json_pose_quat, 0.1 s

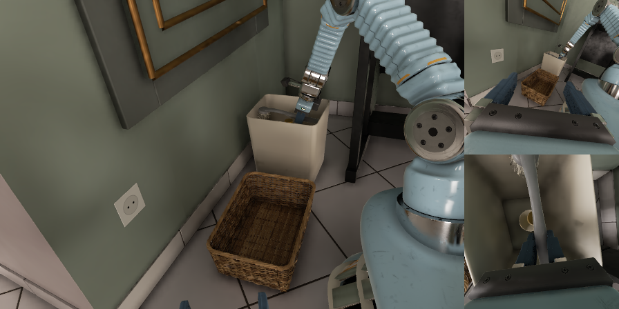R 295 -729 240, 19 -41 -89, -35 -88 33, 24. L 437 104 425, 11 -99 -13, -99 -12 6, 94. Camera 347 327 837, 17 -80 -57, -99 -11 -13
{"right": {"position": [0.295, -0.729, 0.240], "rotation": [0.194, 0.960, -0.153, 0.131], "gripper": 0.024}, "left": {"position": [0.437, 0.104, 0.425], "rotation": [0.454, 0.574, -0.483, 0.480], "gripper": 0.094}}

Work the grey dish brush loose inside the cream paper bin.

{"right": {"position": [0.296, -0.728, 0.243], "rotation": [0.267, 0.949, -0.131, 0.105], "gripper": 0.000}, "left": {"rotation": [0.454, 0.573, -0.483, 0.481]}}
